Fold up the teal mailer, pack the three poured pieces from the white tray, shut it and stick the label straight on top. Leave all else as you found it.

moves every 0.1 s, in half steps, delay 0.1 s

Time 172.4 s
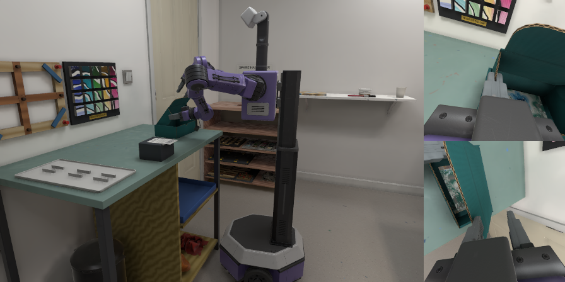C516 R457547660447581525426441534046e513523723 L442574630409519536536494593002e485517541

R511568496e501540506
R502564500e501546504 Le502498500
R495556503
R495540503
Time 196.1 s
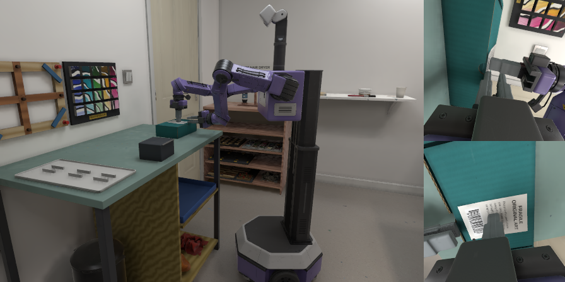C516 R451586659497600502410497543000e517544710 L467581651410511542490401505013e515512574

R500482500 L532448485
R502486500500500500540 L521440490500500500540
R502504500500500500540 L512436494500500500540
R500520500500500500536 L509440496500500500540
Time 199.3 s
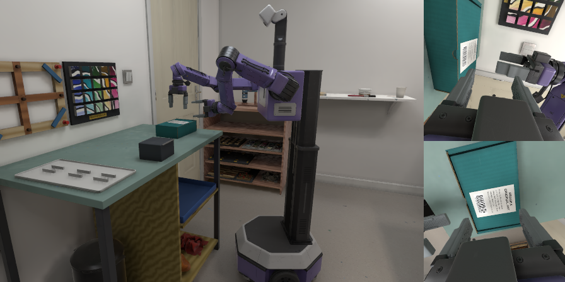C516 R451565659497600501410497543089e516533709 L474565648410511542490401505070e519498567

done
